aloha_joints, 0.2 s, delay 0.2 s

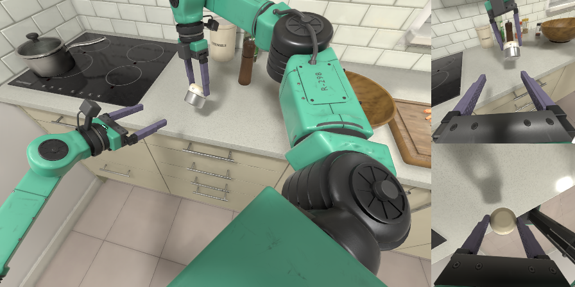R joints 105 49 -105 48 -78 103 89, 501 -339 1035, -16 5 -99, -99 1 16, 61. L joints 55 22 -65 79 -73 34 -60, 502 -167 1031, 22 -92 -31, -98 -20 -7, 80. Torso joints 771. Camera 109 -51 1395, 44 -40 -80, -67 -74 0
[0.952, 0.382, -1.135, 1.383, -1.266, 0.595, -1.045, 1.00, 1.840, 0.851, -1.838, 0.833, -1.357, 1.806, 1.554, 0.76, 0.771]

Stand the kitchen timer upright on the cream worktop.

[1.006, 0.387, -1.114, 1.252, -1.207, 0.706, -1.034, 1.00, 1.872, 0.871, -1.838, 0.985, -1.462, 1.688, 1.421, 0.63, 0.771]
